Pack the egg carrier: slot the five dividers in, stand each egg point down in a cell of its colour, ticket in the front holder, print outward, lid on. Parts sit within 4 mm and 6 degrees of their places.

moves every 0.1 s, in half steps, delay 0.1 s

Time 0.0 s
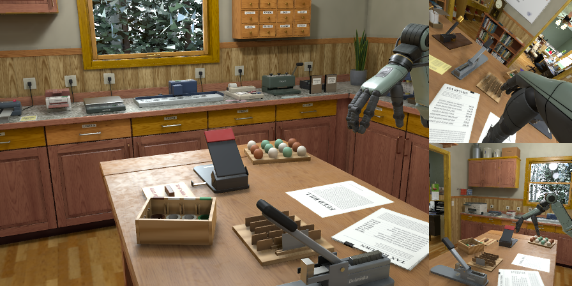C516 R618566534500600500407500462115t519487648i527625649m505626650r484626645e687572589

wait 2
Ri501500500m501500500r500488501
Ri502500500m502500500r500451492
Ri503500500m502500500r502430465
Rm502500500r503440438
Rr504472444
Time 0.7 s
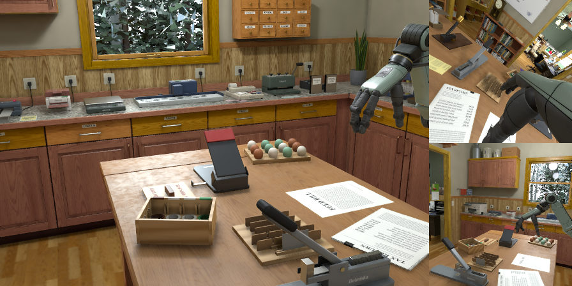C516 R618566534500600500407500462115t519487648i529625649m507626650r483577636e687572589

hold
hold
R503498498500496500500i500499500
R521492481503478501500t500504501i500494501m500496500
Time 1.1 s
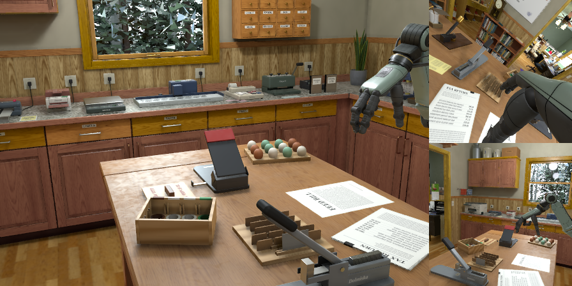C516 R618566534500600500407500462115t519487647i530625649m508626650r487549580e687572589

R541488465505460504500t500507501i500491501m500493500
R553490454506450505500t500510501i500489500m500490500
R557494452505448504500t500510500i500489500m500489500
R558496453505448504500t500510500i500490500m500489500
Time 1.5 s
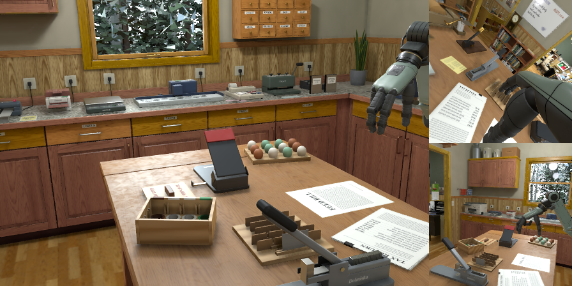C516 R626564528497600503420500439104t520494649i530615650m508619650r487549580e689572588

R556498454505446504500t500510500i500490500m500489500
R556498454503446505500t500511500i500489500m500489500
R555498453502448506500t500511500i500489500m500489500
R558500453502448506500t500511500i501489500m500489500
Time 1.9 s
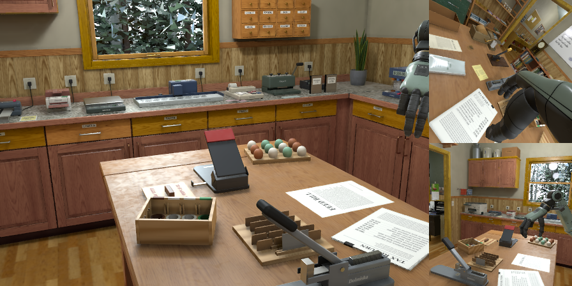C516 R638564517491600505451500413077t520507649i530602650m508605650r487549580e691571585

R558500453502448506500t500510500i500489500m500489500
R556500454502448506500t500510500i500489500m500489500
R554500455500448507500t500509500i500489500m500489500
R556500454499446506500t500509500i500489500m500489500
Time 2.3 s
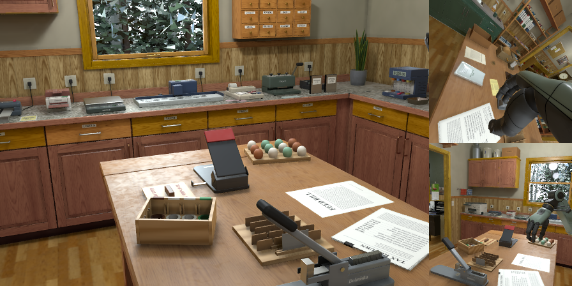C516 R650564507484599502489500401050t520520649i530588650m508591650r487549580e694570581

R556500454499446506500t500510500i500489500m500489500
R554502455497448507500t500510500i500489500m500489500
R554504455496448505500t500511500i500494500m500489500
R554502455496448505500t500511500i500496500m500495500
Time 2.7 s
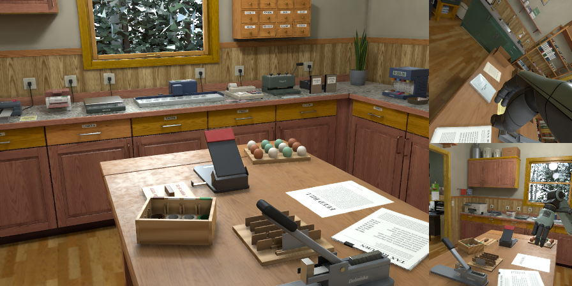C516 R662564496479598494529500404025t520531649i531574650m508577650r487549580e696568577

R553502457496448505500t500501499i500497499m500499499
R554504458496448505500t501509497i499494498m500495498r500500498
R554506458493448505500t500502500i500499500m500498500r499500500
R546512461493452505500t500503500i500499500m500499500r499500500
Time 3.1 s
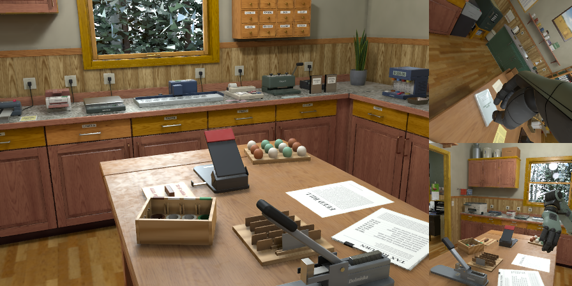C516 R674564486479596483564501424011t520539648i530568649m508571649r487549580e697564571

R539516468495458503500t501510497i499496498m500496498r500500498
R522510483497476499500t499499500i500502500m500501500r501500500
R507504495499492498500t499500500i500501500m500500501
Rt500503500i500499500m500499500r500500499
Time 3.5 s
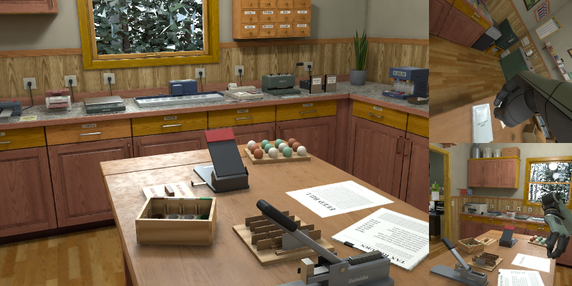C516 R683567479483595474584500446000t521548646i530565648m508567648r487549578e699560567

Rt501513496i499494498m500494497r500500496
Rt501511496m500495497
Rt499493503i501505502m500504502r500500503
Ri501505502 B500500499
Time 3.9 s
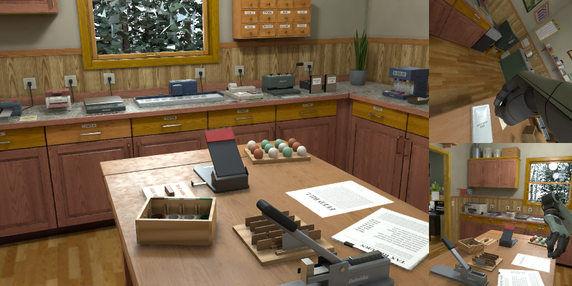C516 R683567479484595474584500446000t520552645i530565648m508564647r487549576e699560567

B500500496
B501500492
Rt500499500 B502500487
B502500483
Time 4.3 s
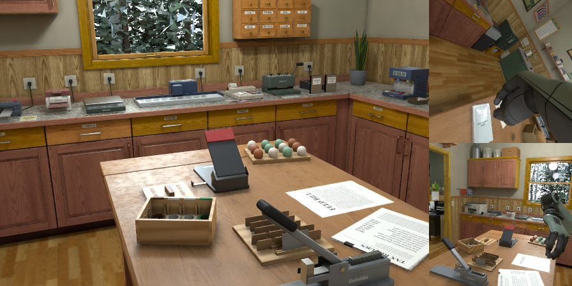C516 R681567480483595474584500445007t519543649i531569650m508570650r487549580e698560568

B502500478
R498500501 B503500474
B504500471
B504500467
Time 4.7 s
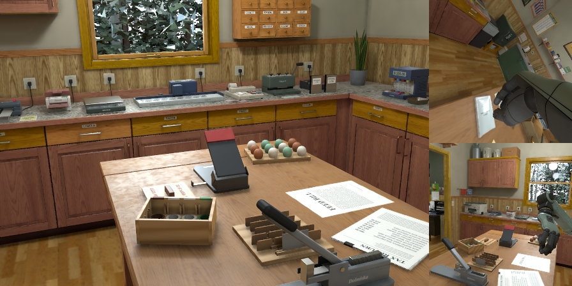C516 R669567485482595475580500440008t519543649i531569650m508570650r487549580e692560572

B504500463
R498500501 B505500459
B506500456
B506500453
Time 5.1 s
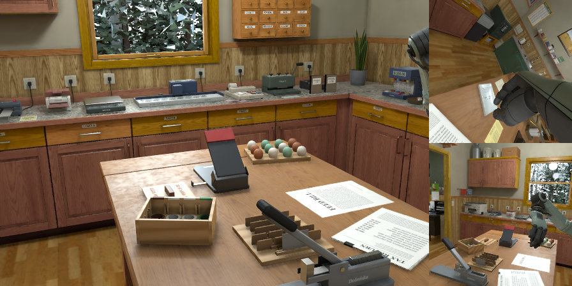C516 R650567495479595477573500431008t519543649i531569650m508570650r487549580e682560579

B506500450
B506500446
B507500443
B507500441
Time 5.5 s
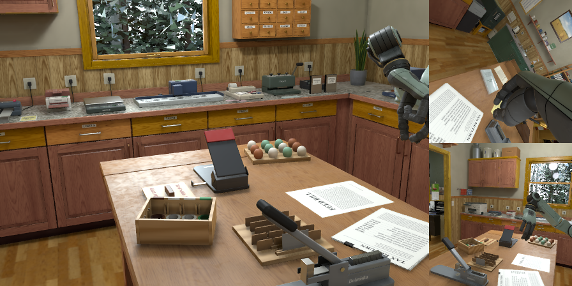C516 R626567512476595481562500421008t519543649i531569650m508570650r487549580e670560590

B507500439
R498500501 B507499437
B508499435
B508499433
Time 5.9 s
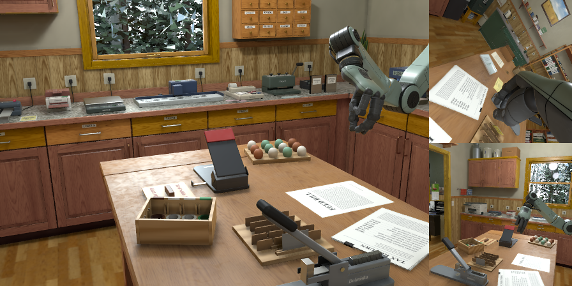C516 R600567538473595486546500411008t519543649i531569650m508570650r487549580e658560607

B509499432
B509499431
B508499430
R501498502 B508499430
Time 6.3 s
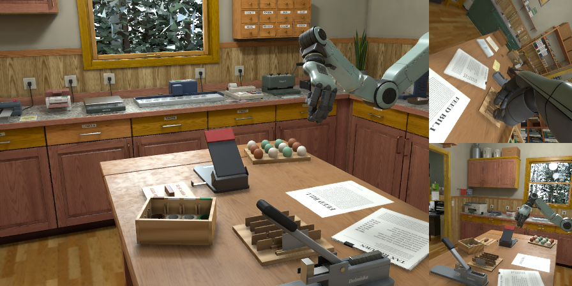C516 R578567573471595492526500404008t519543649i531569650m508570650r487549580e649560627

B509499430
B509499429
B508499429
B508499430
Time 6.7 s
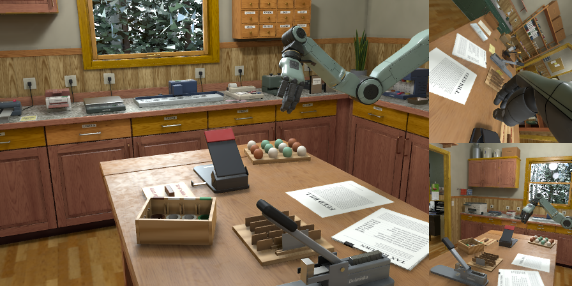C516 R563567613469595498505500400008t519543649i531569650m508570650r487549580e644560650

B508499431
B508499432
B508499433
B508499434
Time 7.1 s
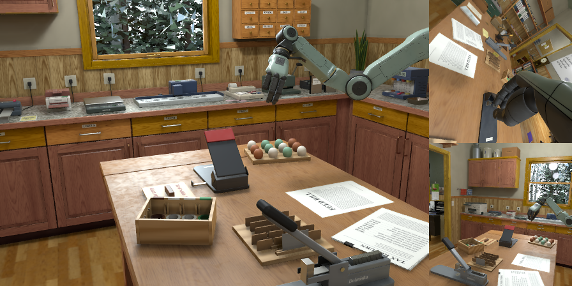C516 R557567654470595505483500401008t519543649i531569650m508570650r487549580e644560673

B508499436
B507499438
R502500499 B507499441
B507499442
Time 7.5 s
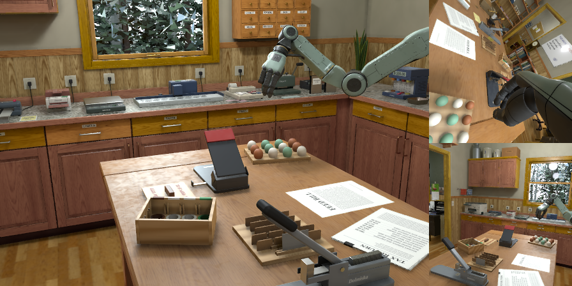C516 R559567693471595510464499407008t519543649i531569650m508570650r487549580e649560694

B506499445
B506499448
B506499451
B505499454
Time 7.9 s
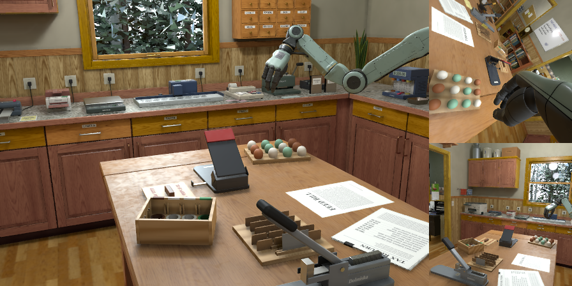C516 R567567725473595515449499414008t519543649i531569650m508570650r487549580e656560711

B505499458
B504499461
R499500498 B504499465
B503499469
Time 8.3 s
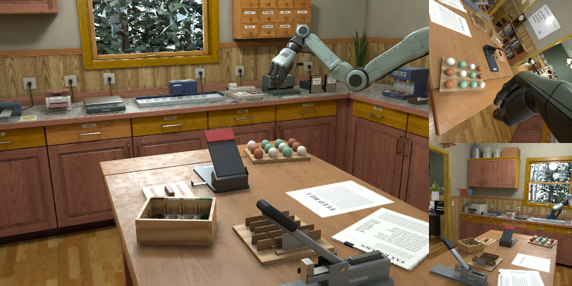C516 R577567749476595519438499422008t519543649i531569650m508570650r487549580e663560724

B503499473
B503499476
B502499480
B501499485
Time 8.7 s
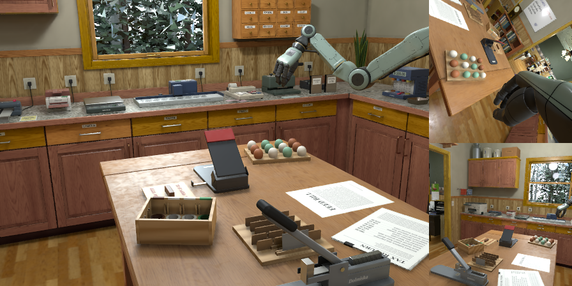C516 R585567763477595521431499427008t519543649i531569650m508570650r487549580e669560731

R498500497 B501499489
B501499493
hold
B502500501
